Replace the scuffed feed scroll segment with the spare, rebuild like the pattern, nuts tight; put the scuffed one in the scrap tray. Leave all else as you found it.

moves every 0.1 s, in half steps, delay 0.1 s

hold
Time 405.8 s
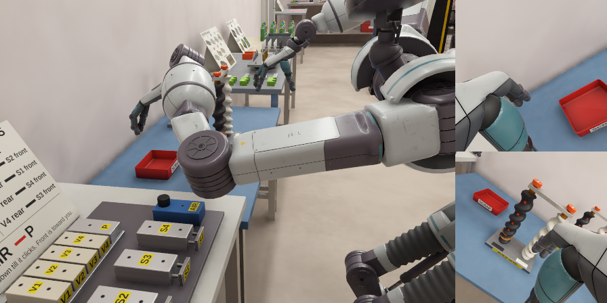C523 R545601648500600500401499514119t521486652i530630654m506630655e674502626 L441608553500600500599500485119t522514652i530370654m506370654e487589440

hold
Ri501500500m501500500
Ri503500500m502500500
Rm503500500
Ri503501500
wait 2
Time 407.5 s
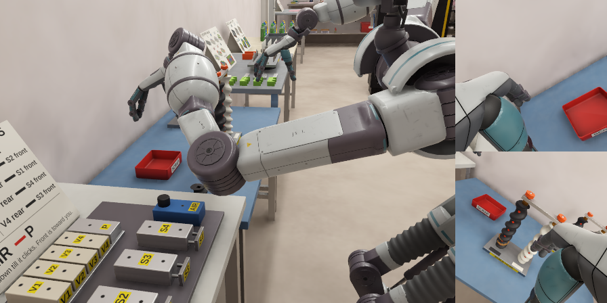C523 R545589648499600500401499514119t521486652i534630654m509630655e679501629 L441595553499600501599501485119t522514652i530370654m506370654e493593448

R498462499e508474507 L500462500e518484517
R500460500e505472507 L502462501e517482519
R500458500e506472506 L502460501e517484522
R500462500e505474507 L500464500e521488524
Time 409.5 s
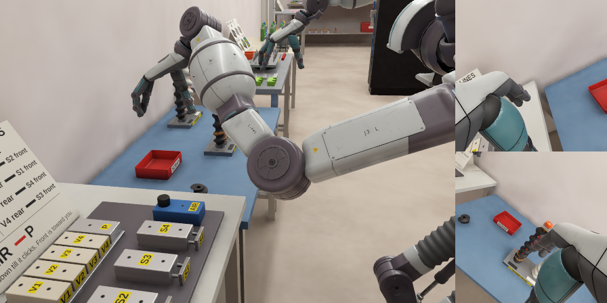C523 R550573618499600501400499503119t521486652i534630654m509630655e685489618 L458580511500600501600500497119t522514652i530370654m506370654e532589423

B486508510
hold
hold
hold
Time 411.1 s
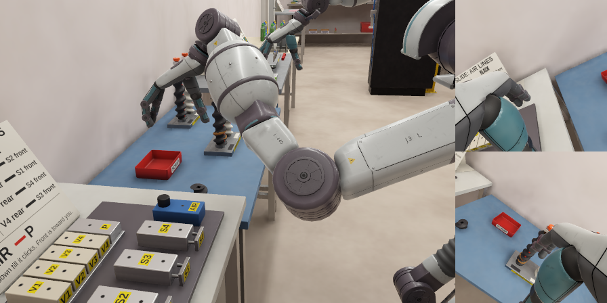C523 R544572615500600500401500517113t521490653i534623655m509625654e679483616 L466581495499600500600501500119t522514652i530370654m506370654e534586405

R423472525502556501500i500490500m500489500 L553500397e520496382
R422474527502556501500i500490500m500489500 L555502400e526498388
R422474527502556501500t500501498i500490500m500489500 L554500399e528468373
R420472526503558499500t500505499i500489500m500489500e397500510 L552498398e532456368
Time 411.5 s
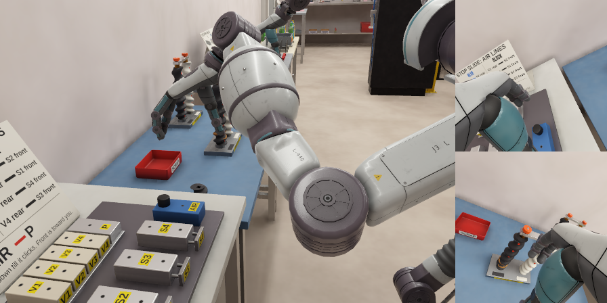C523 R526565621500600499419500559086t522502654i534609655m509609654e655477618 L478582471499600500600501499119t522514652i530370654m506370654e539581371

R421472524503556499500t500508500i500489500m500489500e397524519 L553500397e540458375
R430474522503552499500t500510500i500496500m500495500e405538521 L548502405e544464389
R438478524503546499500t500511500i500496500m500495500e411524511 L544500417e547476407
R440480523503546499500t500510500i500497500e407490485 L544500419e552492419
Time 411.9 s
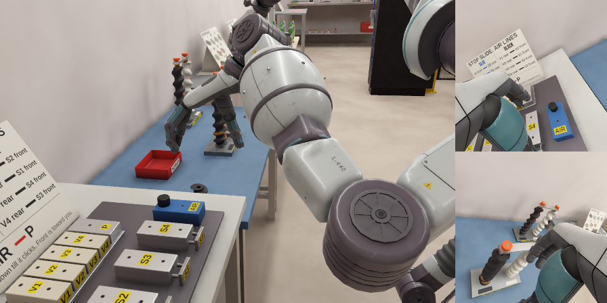C523 R510559625500600499448501585066t522511654i534598655m509598655e635482621 L488582451499600500600501499119t522514652i530370654m506370654e548574347

R439478522502546501500t500502500e399462462 L547500414e559498419
R439478518503544499500i500499500e398456452 L548502405e566498414
R446478513503536499500t500501500 L548500401e575492410
R462486510502526501500t500504500i500498500m500498500 L551502400e585488408
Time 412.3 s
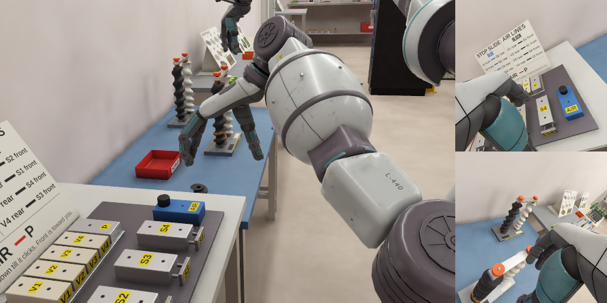C523 R499556629500600499474501597059t522516654i534595655m509595655e619477615 L497582436499600500600501499119t522514652i530370654m506370654e558574334

R482494508502514501500t501521497i499490498m500491497 L555500400e594482409
Rt500502500i500500499m500501500 L557500401e603474410
Rt500499500i500502500m500502501 L555500400
R503496499t499492501i500506501m500505502 L552500398
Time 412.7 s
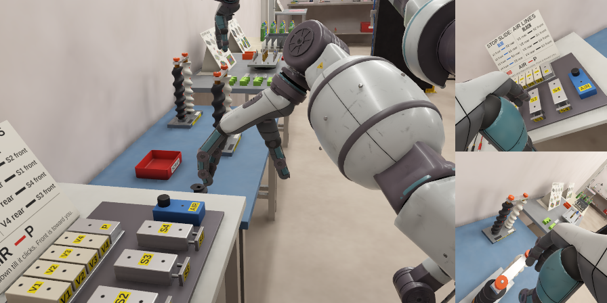C523 R494554631500600499486501599045t522526653i534591654m509592654e611474610 L510583412499600500600501499119t522514652i530370654m506370654e584569310

Rm500502500 L552500398
L551502400
L552500403
L548500410
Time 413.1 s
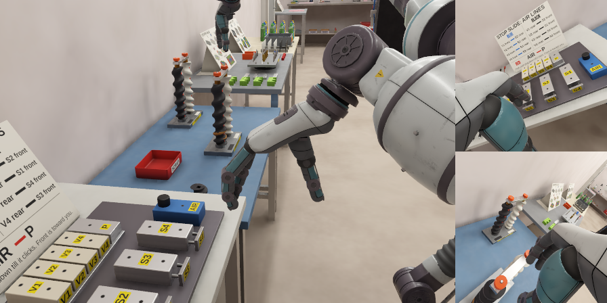C523 R494554630500600500486500599054t521521653i533595655m509595654e611474610 L521583391500600500600500499119t522514652i530370654m506370654e613556295

L538500430
L525500452
L511500477
hold
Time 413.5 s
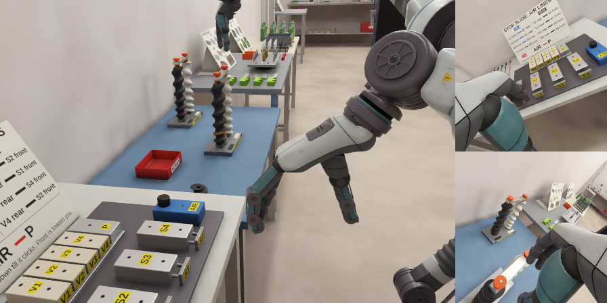C523 R495554630500600500486500599054t521521653i533595655m509595654e611474610 L528583378500600500600500499119t522514652i530370654m506370654e630544291

hold
hold
R488518500t500504500i500498500m500498500
R476540502t500502500i500499500m501500500
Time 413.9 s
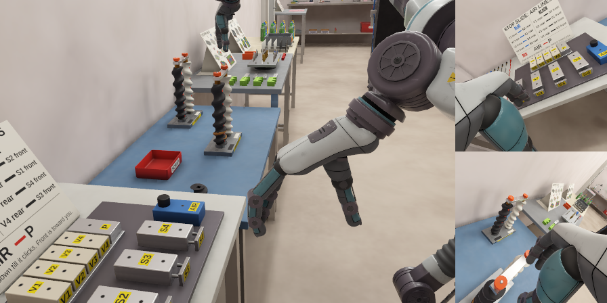C523 R494554631500600500486500599054t521521653i533595655m509595654e610474610 L528583377500600500600500500119t522514652i530370654m506370654e631543291

R464566507t501512498i500495499m500495499
R459578506t500501500i500499500m500499500
R470578504t500503500i500499500m500499500
R486566501t501513498i500493499m500493499
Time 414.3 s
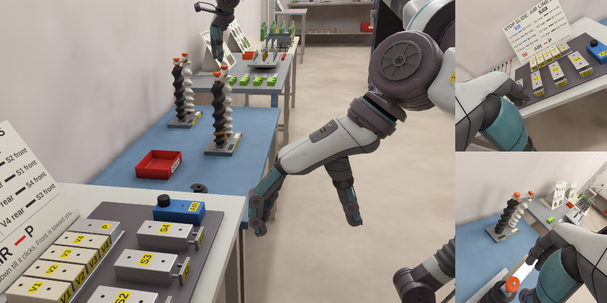C523 R486568631501600500486500599044t522527653i533592654m509592654e600479609 L528583377500600500600500500119t522514652i530370654m506370654e631543291

R500554500t500498500i500499500m500499500
R503544499m500500501
R502524501
hold
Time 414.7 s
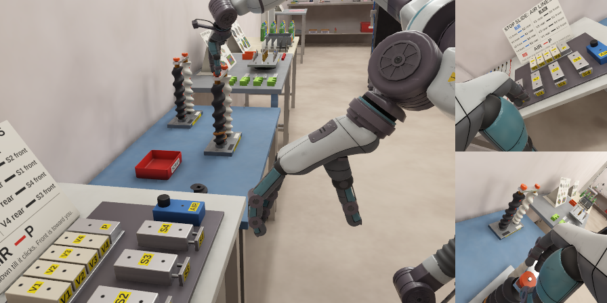C523 R486579631500600500486500599043t522527653i533591654m509591654e597483610 L528583377500600500600500500119t522514652i530370654m506370654e631543291

R498500499
hold
hold
hold
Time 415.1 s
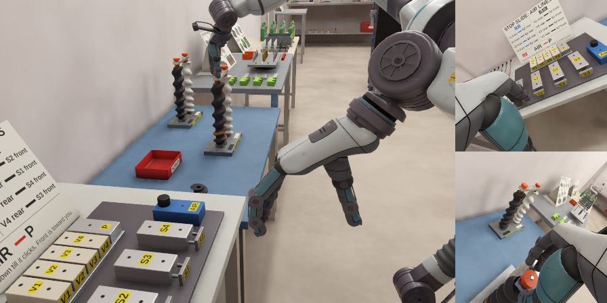C523 R486579631500600500486500599046t522525653i533591654m509591655e597483610 L528583377500600500600500500119t522514652i530370654m506370654e631543291

R500500500t500503500i500497500m500496500
R500498500t500505500i500496500m500495500
Ri500496500m500494500
Rt500504500i500496500m500495500
Rt500503500i500496500m500495500
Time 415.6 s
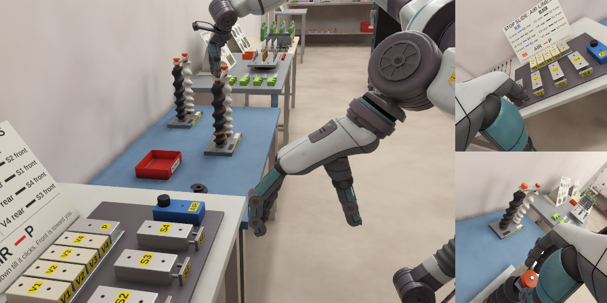C523 R486579631500600500486500599035t522530653i533587654m509585655e598483610 L528583377500600500600500500119t522514652i530370654m506370654e631543291

R498500499t500503500i500496500m500494500
Rt500503500i500496500m500494500
Rt500503500i500496500m500494500
Rt499503500i500496500m500500499
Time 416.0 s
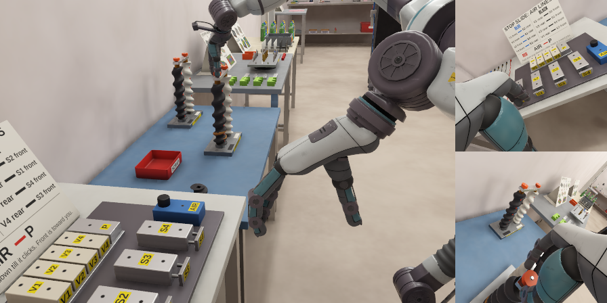C523 R485579631500600500486500599027t522533653i533582654m509579655e597483610 L528583377500600500600500500119t522514652i530370654m506370654e631543291

Rt499499500i500496500
Ri500496500
R500500500i500496500
Rt501509498i500497499m500496499
Rt503526493i498490496m499488496
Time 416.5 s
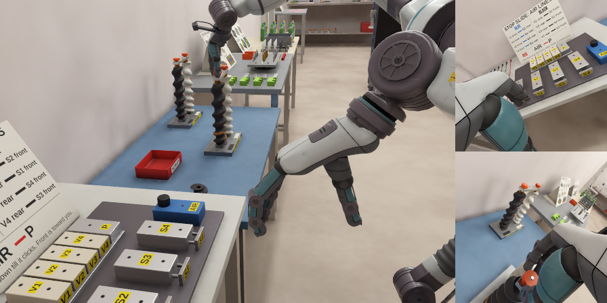C523 R485579631500600500486500599026t521532653i534578655m509580654e597483610 L528583377500600500600500500119t522514652i530370654m506370654e631543291

Rt504539485i497483493m499482492
Rt503531489i498486495m499486494
Rt504532489i498484495m499485494
R499498502500496500500t504533488
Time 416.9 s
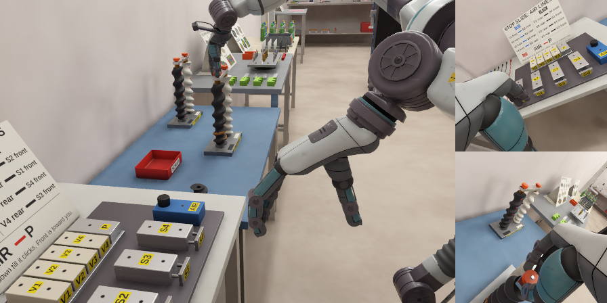C523 R485579631500600500486500599020t521537652i534576654m509578654e597483610 L528583377500600500600500500119t522514652i530370654m506370654e631543291

R499500502500474500500t504537485i497482493m499482492
R500500500500448500500t505540483i497482492m499481491e554514534
R502500501499422502500t505542481i497481492m499480490
R502502501499406502500e592544556
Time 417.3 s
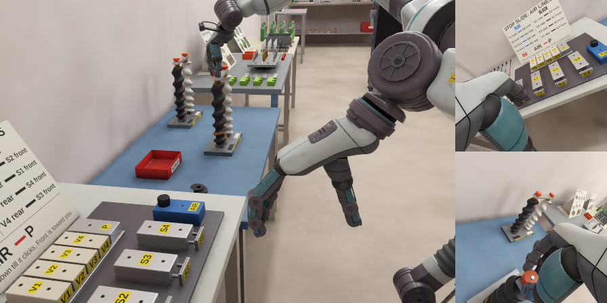C523 R485579631501600500461500592018t522537652i534575653m508578654e603484613 L528583377500600500600500500119t522514652i530370654m506370654e631542291

R502502501499408502500i496482493m500481491
R499502502497418501500t504541482e567560544
R497502501497426501500
R497502501499430502500
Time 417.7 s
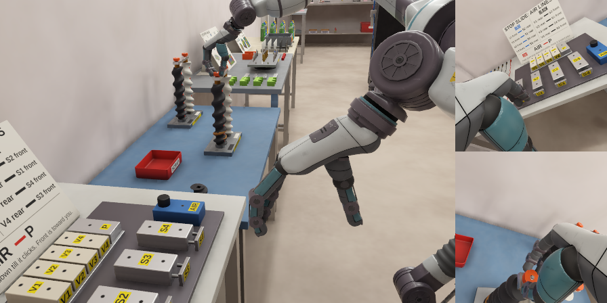C523 R486579631501600501414500552018t522538652i534575654m507577653e619494624 L528583377500600500600500500119t522514652i530370654m506370654e632542291

R499502502499432502500
R498502503496448502500
hold
hold
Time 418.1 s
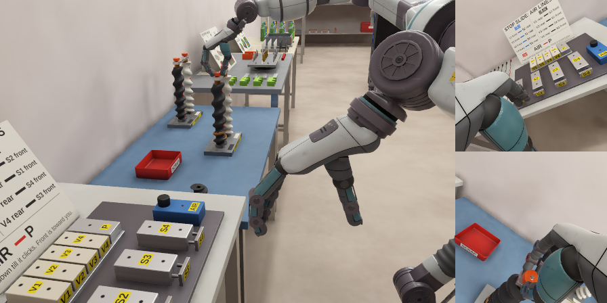C523 R486579631500600500401500513018t522537652i534575654m507577653e625508630 L528583377500600500600500500119t522514652i530370654m506370654e632542291

R496502500500500500500
Rt502539484m500482492
Rt501520494i498491497m500491497
Rt501500500i500501500m500499500
Rt500499500m500501500
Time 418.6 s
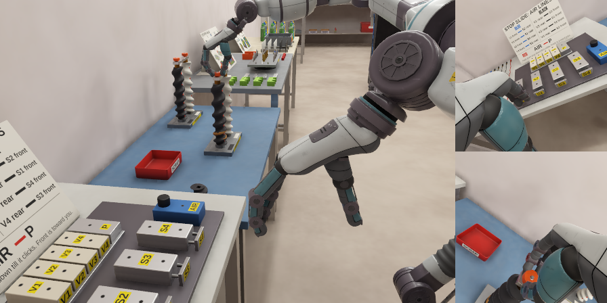C523 R486579631500600500401500513019t522536653i534575654m507577654e625509630 L528583377500600500600500500119t522514652i530370654m506370654e631543291

Ri500501500
Rt500501499i500501500m500502500
Rt500501499i500502500m500502500
R500502500t500497499i500506500m500506500
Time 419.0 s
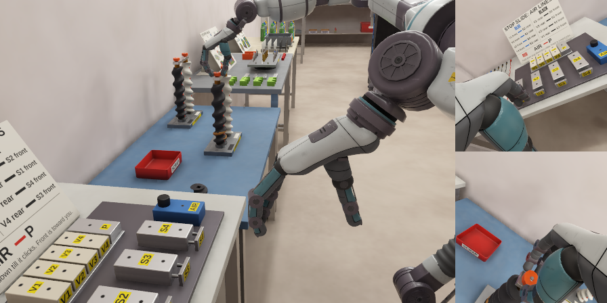C523 R486579631500600500401500513024t523533653i534577654m507579654e625509630 L528583377500600500600500500119t522514652i530370654m506370654e631543291

Rt499493500i500510500m501510500
Rt499489501i500512501m501512501
Ri500510501m501510501
Rt500495501m501505501
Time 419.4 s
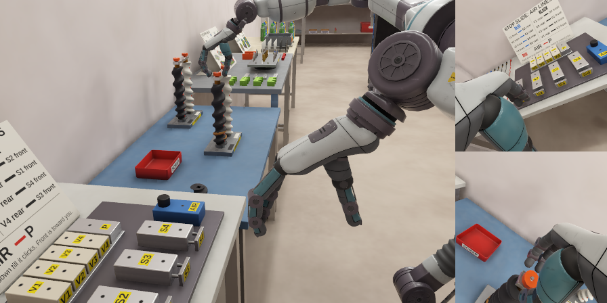C523 R486579631500600500401500513043t522525653i534588654m508590654e625509630 L528583377500600500600500500119t522514652i530370654m506370654e631543291

Rt500499500i500503500m501502500
hold
hold
R492496502
R479492504
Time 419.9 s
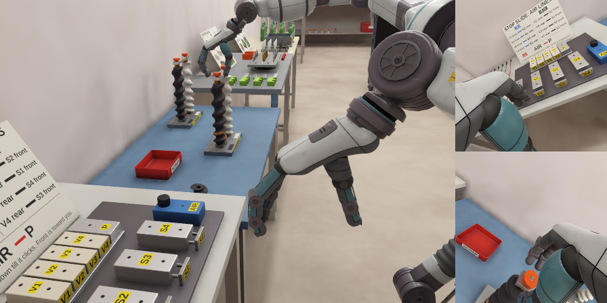C523 R485579632500600500401500513050t522523653i534593655m509593654e624509630 L528583377500600500600500500119t522514652i530370654m506370654e631543291

R472492516
R475496532
R470498536
R457498526t499507500
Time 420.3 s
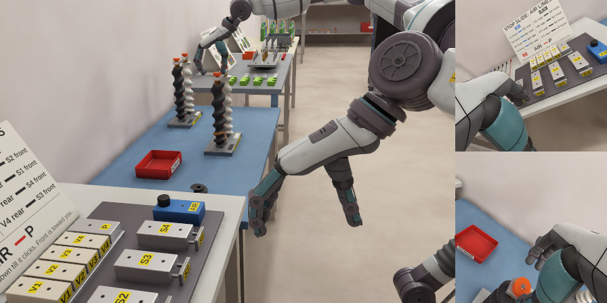C523 R480577636500600500401500513056t521516653i534593655m509593654e618506628 L528583377500600500600500500119t522514652i530370654m506370654e631543291

R453500501t500509500
R458502473t502510500
R477500456t505508499
R501498450
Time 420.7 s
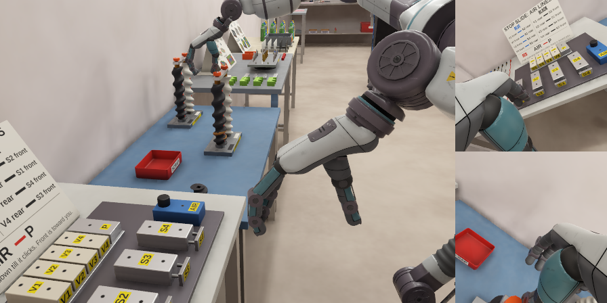C523 R472578633500600500401500512044t518528653i534593655m509593654e610503624 L528583377500600500600500500119t522514652i530370654m506370654e631543291

R527498462t506498500
R543498481t501496501e541500512
R546502504t499494501
R539502525t496492501
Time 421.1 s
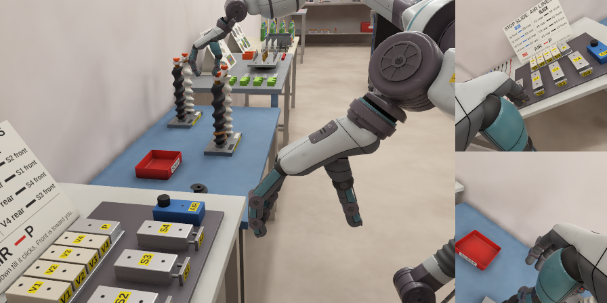C523 R479577628499600500401499513044t526528653i534593655m509593654e617502626 L528583377500600500600500500119t522514652i530370654m506370654e632542291

R522506543t494492501
R499504550t492494500
R477506544t492499500
R456504528t494504499
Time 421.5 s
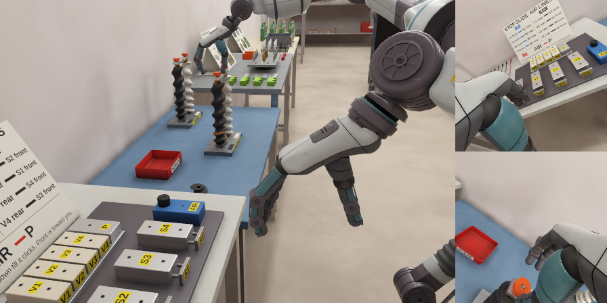C523 R480577636500600500401500513056t520516654i534593655m509593654e618506628 L528583377500600500600500500119t522514652i530370654m506370654e631542291

R452502500t498506499
R459498474t501505500
R480496458t503504500
R503496451t506503501
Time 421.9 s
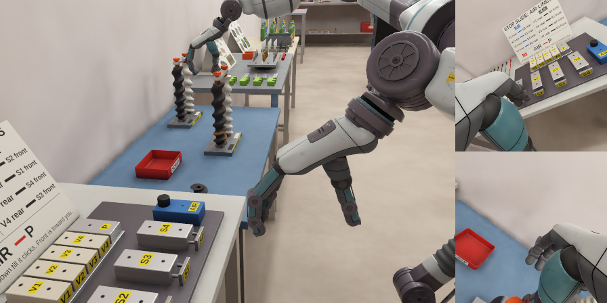C523 R472578635500600500401500512049t513523652i534593655m509593654e611503625 L528583377500600500600500500119t522514652i530370654m506370654e631542291

R526498459t509498501
R544498477t508493501
R547502502t505490501
R543502525t500488501
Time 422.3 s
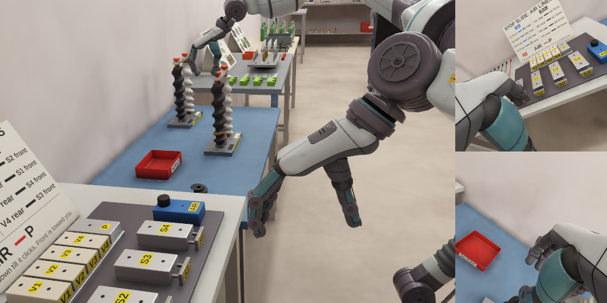C523 R478577628499600500401499513045t527528653i534593655m509593654e617502626 L528583377500600500600500500119t522514652i530370654m506370654e632542291

R523504544t496491501
R500506551t494493501
R476506542t493498500
R458504524t494503500
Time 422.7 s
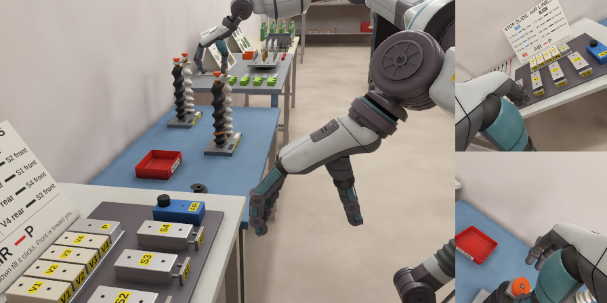C523 R480577637500600499401500513057t522515654i534593655m509593654e618506628 L528583377500600500600500500119t522514652i530370654m506370654e631542291

R453500498t497506500
R459498474t500508500
R477496459t504509500e475472483
R501498450t509507500
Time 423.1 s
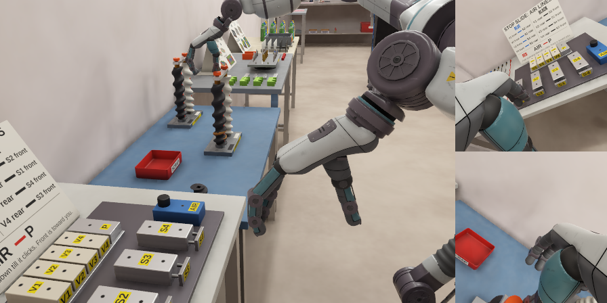C523 R472577635500600500401500512051t511521653i534593655m509593654e611503625 L528583377500600500600500500119t522514652i530370654m506370654e631542291

R525498457t512501500
R545498475t510495501
R547500502t505492501
R541502526t501492501
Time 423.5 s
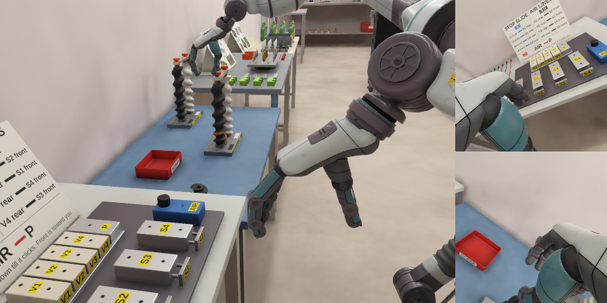C523 R477577627499600500401499512044t525528653i534593655m509593654e614500625 L528583377500600500600500500119t522514652i530370654m506370654e632542291

R522504543t497493501
R499506550t494494501
R475504543t492498500
R457504526t492504499
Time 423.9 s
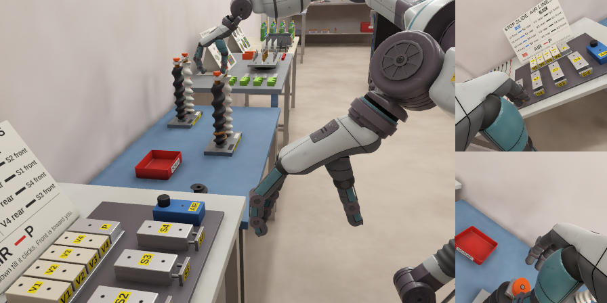C523 R480577636500600500401500513059t524514654i534593655m509593654e618504627 L528583377500600500600500500119t522514652i530370654m506370654e631542291

R453504501t495508499
R458502476t499510499
R478500457502500501500t503510500
R500496449t507507500
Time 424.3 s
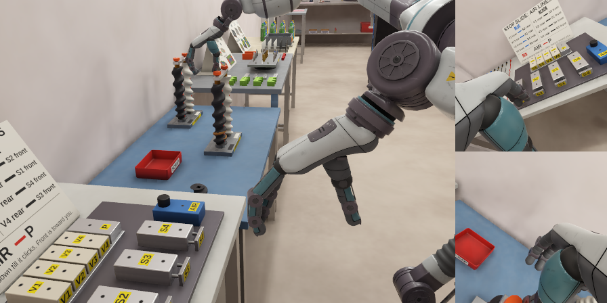C523 R472577634500600500401500512046t513526652i534593655m509593654e610501624 L528583377500600500600500500119t522514652i530370654m506370654e631543291

R525498457t509500501
R544498477t508495501e542496511
R549502503t505492502
R542502527t501490502
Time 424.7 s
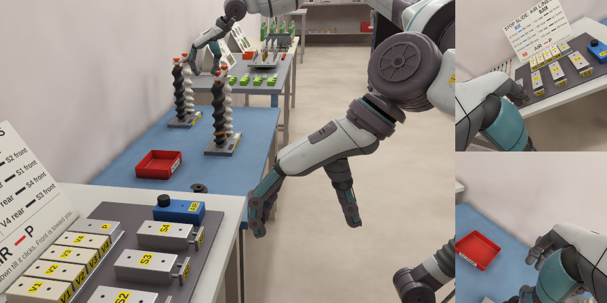C523 R478576628499600501401499512042t527530652i534593655m509593654e617500625 L528583377500600500600500500119t522514652i530370654m506370654e632542291

R523504544t497490501
R499506550t493492501
R475506543t491497500
R457504526t492503500
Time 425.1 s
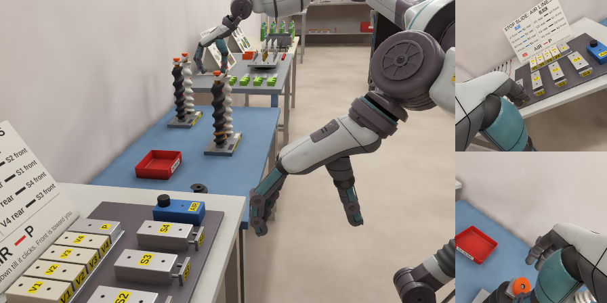C523 R480577636500600500401500513058t523514654i534593655m509593654e618504627 L528583377500600500600500500119t522514652i530370654m506370654e631542291

R452500500t495507499
R458498473t499509499
R478498457t503509499
R503498451t508506500
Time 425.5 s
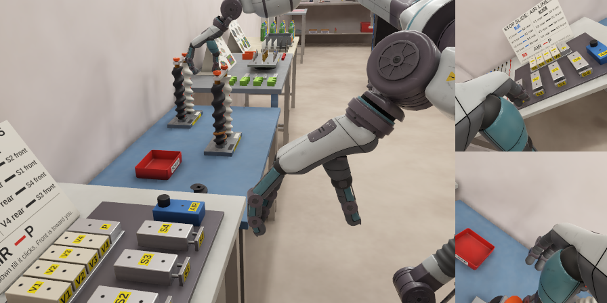C523 R472577633500600500401500512046t512526652i534593655m509593654e610501624 L528583377500600500600500500119t522514652i530370654m506370654e631543291

R526498459t510500501
R544498477t509494502e542494511
R547502502t505491502
R541502526t501492501
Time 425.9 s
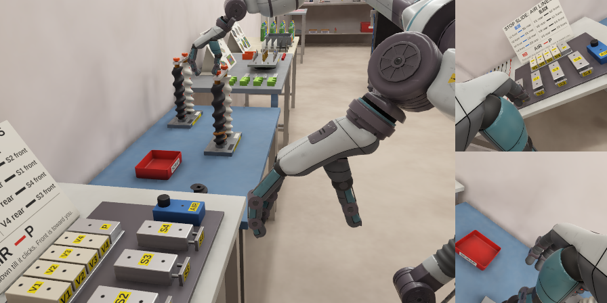C523 R479576628499600501401499512046t526526653i534593655m509593654e617499625 L528583377500600500600500500119t522514652i530370654m506370654e632542291

R522504543t498494501
R498502547t496497500
R491502543t495501500
R503500534t496504499
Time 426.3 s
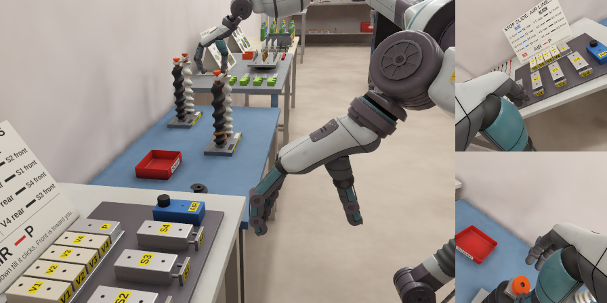C523 R481577637500600500401500512055t523518654i534593655m509593654e619504627 L528583377500600500600500500119t522514652i530370654m506370654e632542291

R520500514t498505499
R530500488
R525502468
R512504459
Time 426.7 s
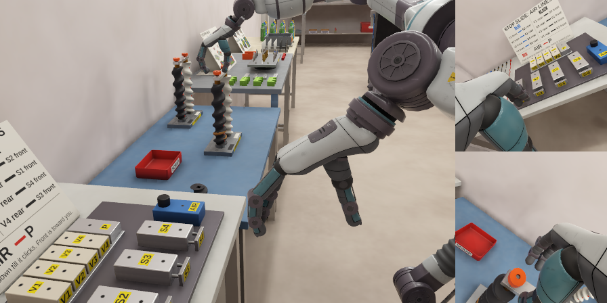C523 R486577636499600500401499512050t521523653i534593655m509593654e624506629 L528583377500600500600500500119t522514652i530370654m506370654e632542291

R501504466
R498504483
hold
hold
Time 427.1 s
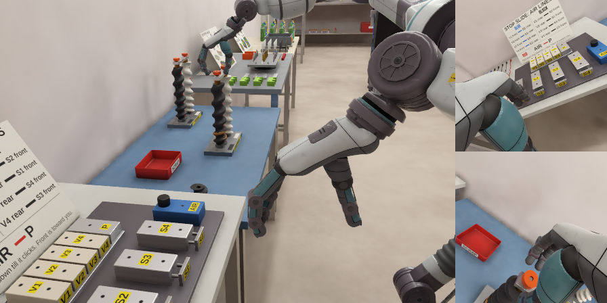C523 R486578631500600501401500512050t521523653i534593655m509593654e625505629 L528583377500600500600500500119t522514652i530370654m506370654e632542291

hold
hold
R486496501
R471494506
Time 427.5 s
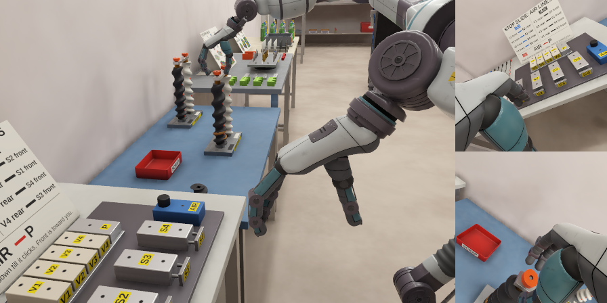C523 R486577632500600500401500512050t521523653i534593655m509593654e625505629 L528583377500600500600500500119t522514652i530370654m506370654e632542291

R471496522
R474500536
R468500532t501504500
R457500514t502505500
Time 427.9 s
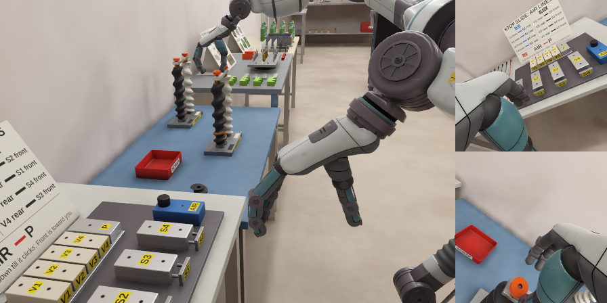C523 R480576637500600500401500512053t519519653i534593655m509593654e619504627 L528583377500600500600500500119t522514652i530370654m506370654e631542291

R454500487t503505500
R464500466t504505500
R488498454t504502500e489474487
R514498452t504498501
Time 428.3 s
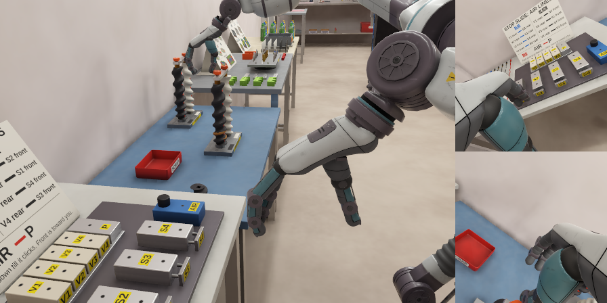C523 R472577632500600500401500512045t521527653i534593655m509593654e609500623 L528583377500600500600500500119t522514652i530370654m506370654e631542291

R536498470
R547500490t501495501
R543502513t499496500
R534502529t497496500
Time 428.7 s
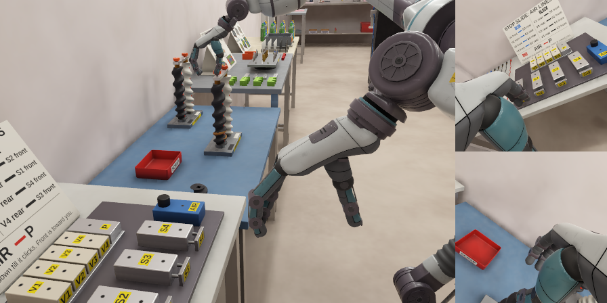C523 R480576629499600501401499513049t526523654i534593655m509593654e618500626 L528583377500600500600500500119t522514652i530370654m506370654e632542291

R531504523t496498500
R530504508t495501500
R520504498t498501500
R508504498t499502500
